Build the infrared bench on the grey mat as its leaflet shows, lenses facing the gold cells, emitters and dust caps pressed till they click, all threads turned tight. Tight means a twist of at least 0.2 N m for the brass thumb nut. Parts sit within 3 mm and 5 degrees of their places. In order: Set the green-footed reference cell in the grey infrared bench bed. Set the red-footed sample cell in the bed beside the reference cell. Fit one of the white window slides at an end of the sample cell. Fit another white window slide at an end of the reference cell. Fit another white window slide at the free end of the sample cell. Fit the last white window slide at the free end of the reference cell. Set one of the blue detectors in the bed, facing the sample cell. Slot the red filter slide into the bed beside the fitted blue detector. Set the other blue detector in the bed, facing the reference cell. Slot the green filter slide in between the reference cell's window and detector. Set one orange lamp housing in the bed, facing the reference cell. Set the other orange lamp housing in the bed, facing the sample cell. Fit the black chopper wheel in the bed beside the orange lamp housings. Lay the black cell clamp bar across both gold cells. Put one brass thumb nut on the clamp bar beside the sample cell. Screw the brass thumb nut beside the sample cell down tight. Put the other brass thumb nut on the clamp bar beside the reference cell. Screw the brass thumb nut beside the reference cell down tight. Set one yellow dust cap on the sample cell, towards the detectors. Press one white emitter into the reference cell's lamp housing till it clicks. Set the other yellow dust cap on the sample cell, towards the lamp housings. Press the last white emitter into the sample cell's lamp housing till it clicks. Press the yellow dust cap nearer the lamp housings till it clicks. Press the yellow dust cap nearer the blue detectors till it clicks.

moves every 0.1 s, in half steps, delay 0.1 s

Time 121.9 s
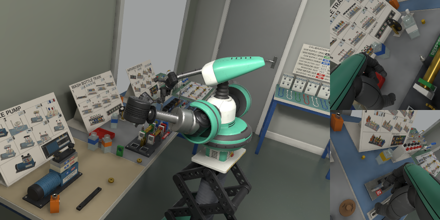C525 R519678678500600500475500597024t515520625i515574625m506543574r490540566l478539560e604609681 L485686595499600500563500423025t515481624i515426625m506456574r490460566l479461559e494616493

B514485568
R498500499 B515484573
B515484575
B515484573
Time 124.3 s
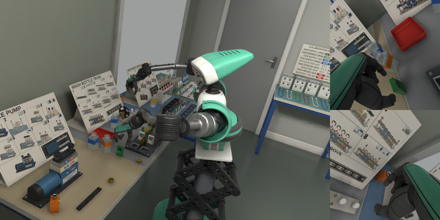C525 R470677698508599513414501551027t514517625i515576625m506543574r490540566l478539560e569620704 L476696562500600500595500470028t515483624i515424625m506456574r490460566l479461559e521619476

R428510599512474495500
R425514588511476497500
R435518564509480498500
R452518542506486500500
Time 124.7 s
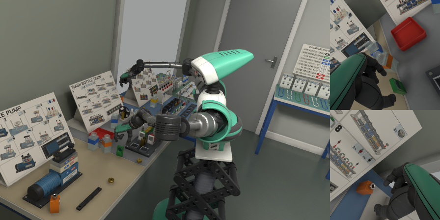C525 R454680720509597522406501533027t514517625i515576625m506543574r490540566l478539560e558621700 L476696562500600500595500470028t515483624i515424625m506456574r490460566l479461559e521619476

R473512519
hold
L501498498
hold
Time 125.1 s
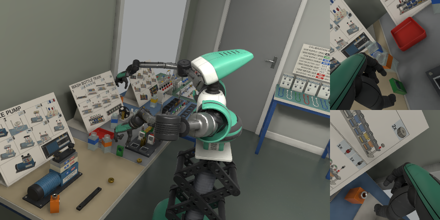C525 R451682723508597524405501531027t514517625i515576625m506543574r490540566l478539560e554623698 L476696562500600500595500470028t515483624i515424625m506456574r490460566l479461559e521619476

hold
hold
hold
R499500498
hold
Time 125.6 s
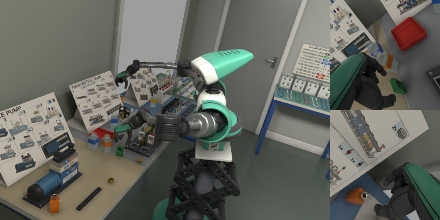C525 R451682723508597524405500531027t514517625i515576625m506543574r490540566l478539560e554623698 L475696562500600500595500470028t515483624i515424625m506456574r490460566l479461559e521619476

hold
hold
L499518504
L496538505
L497546503e488532507
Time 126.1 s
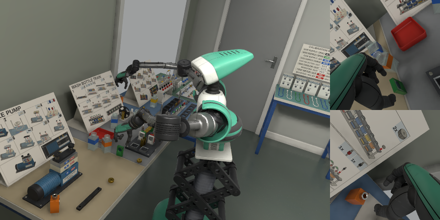C525 R451682723508597524405500531027t514517625i515576625m506543574r490540566l478539560e554623698 L475700562500600500595500470028t515483624i515424625m506456574r490460566l479461559e520620477

L498538501
L501522498
hold
L500500500
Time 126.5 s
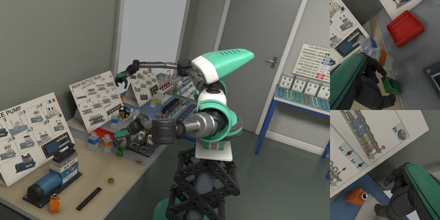C525 R451682722508597524405500531027t514517625i515576625m506543574r490540566l478539560e554622698 L475705562500600500595500470028t515483624i515424625m506456574r490460566l479461559e519624477

hold
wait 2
Lt500494500i500505500
Lt500490500i500510500
Lt501495500i501505500r500500499
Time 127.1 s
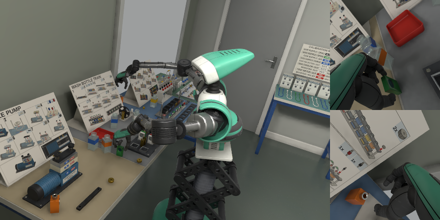C525 R451682723508597524405500531027t514517625i515576625m506543574r490540566l478539560e554622698 L475705562500600500595500470020t515478624i515428625m506456574r490460566l479461559e519624477

Lt501500500i500501500r499500500
Lt500496499i500506499r500500499
Lt501487497i501514497m500500497r500500497l500499498
Lt501480495i502520494l501500497
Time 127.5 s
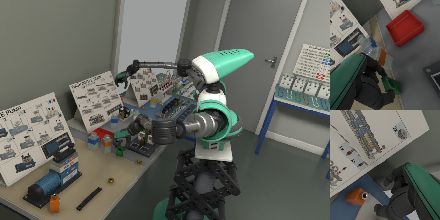C525 R451682723508597524405500531027t514517625i515576625m506543574r490540566l478539560e554622698 L475705562500600500595500470017t515476624i515432625m506456572r490460564l479461558e519624477

Lm500500497r500500497l501500497
Lt502480495i503519495m500500497r500500497l501500498
Lm500500497l500500498
Lm500500497r500500497l500500498
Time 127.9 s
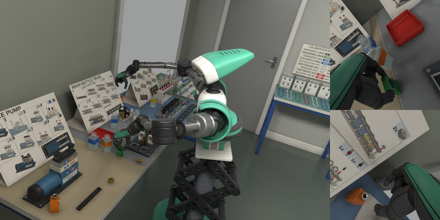C525 R451682723508597524405500531027t514517625i515576625m506543574r490540566l478539560e554622698 L475705562500600500595500470016t515475624i515432625m506456569r490460561l479461555e519624477

hold
Li503519494m500500497r500499497l500499498
hold
L502484501m500500497r500499498l500499498
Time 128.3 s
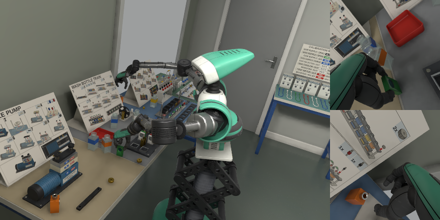C525 R451682723508597524405500531027t514517625i515576625m506543574r490540566l478539560e554622698 L475705562500600500595500470016t515475624i516432625m506456565r490459558l479460553e519624477

L502458501
L504428507
Re502500501 L511406518m500499499r500499499l500499499e509460498
L520396537e500448515
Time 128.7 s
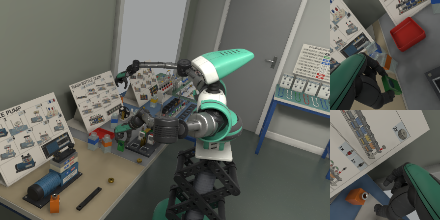C525 R451682722508597524405500531027t514517625i515576625m506543574r490540566l478539560e554622698 L476689565500600500595500470016t515475624i516432625m506456563r490458556l478459551e521619476

L529400557500502500500e488448532
L541414573500504500500r499499499e479448548
L547430585501504498500
L551446593501504498500
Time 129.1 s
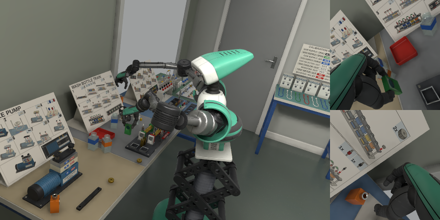C525 R451682723508597524405500531027t514517625i515576625m506543574r490540566l478539560e554622698 L484674578500600500595500468016t515475624i516432625m506455563r490458556l478459551e517608486

L553458600500504500500
L557472603500504500500e469460601
L558482605500504500500e475464610
L558492605500504500500e481474611
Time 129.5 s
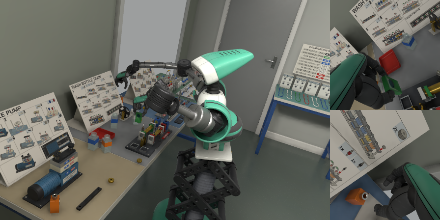C525 R451682723508597524405500531027t514517625i515576625m506543574r490540566l478539560e554622698 L496667600500600500594500466016t515475624i516432625m506455563r490457556l478459551e510600507

L559504603501504498500e487486613
L557514603502506499500
L557522603
L554536598500504500500
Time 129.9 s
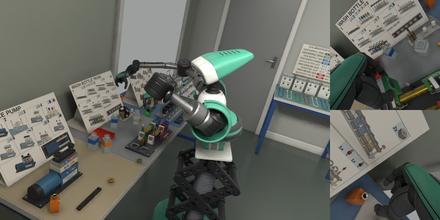C525 R451682723508597524405500531027t514517625i515576625m506543574r490540566l478539560e554622698 L508670621501600500593499463016t515475624i516432625m506455563r490457556l478458551e509599532

L551552593500504500500
L545568580502504501500e493574592
L537584565502504501500e484612573
L525586543e487612550
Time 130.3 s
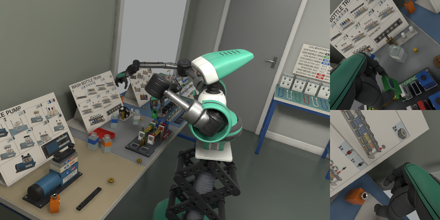C525 R451682723508597524405500531027t514517625i515576625m506543574r490540566l478539560e554622698 L518683639501600500592499460016t515475624i516432625m506455563r490457556l478459551e508614552

L510572522t503480494r500499500e492586525
L503548505e495558509
L500520500
hold
